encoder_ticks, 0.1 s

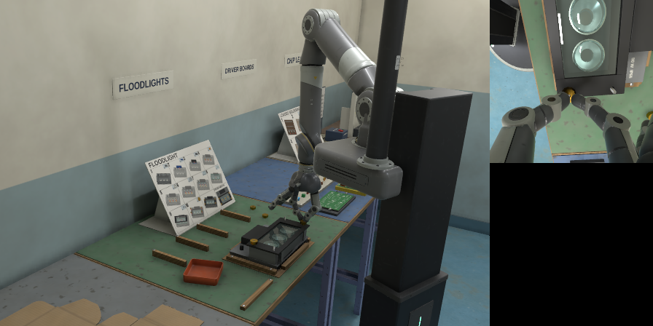R joints 10 52 2 134 17 -7 -38, 384 -46 112, 0 -1 -100, 96 28 0, 1, tips 0 -14 176, 30 121 160, 0 10 178, -30 121 160. Torso joints 989. Base. Camera -790 1114 830, 76 -57 -31, -59 -81 4
2158,2635,2067,3577,2237,1966,1620,1,0,-14,176,30,121,160,0,10,178,-30,121,160,989,0,0,2048

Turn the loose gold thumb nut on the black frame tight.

2198,2640,2103,3576,2440,1948,1757,0,0,4,167,30,113,166,0,-19,163,-30,113,166,989,0,0,2048
